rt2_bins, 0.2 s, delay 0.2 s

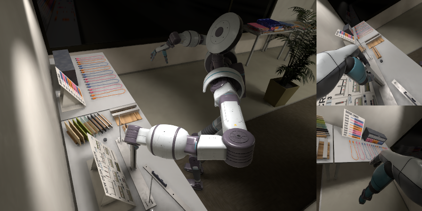R 562 -406 351, 0 0 -100, 100 0 0, 119, tips 21 -14 152, 30 130 154, 6 130 155. L 508 531 259, -8 -7 -99, -62 79 -1, 14, tips 23 -37 153, 22 -88 154, 9 -56 79. Base. Camera 290 1230 1150, 11 -77 -63, -97 -21 8

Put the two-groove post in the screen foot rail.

0 128 128 128 128 128 128 0 128 128 128 128 128 128 128 128 128 128 128 122 128 128 128 255 128 128 128 128 128 128 128 128 128 128 128 128
